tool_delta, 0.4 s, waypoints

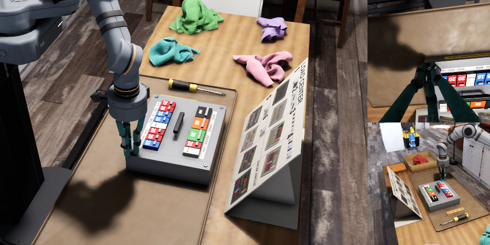R -122 916 957, 0 100 0, -40 0 92, 16. Base. Camera 1837, 2 65 76, 100 -3 0

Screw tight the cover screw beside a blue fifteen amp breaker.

R500501500500500390500 B500500500
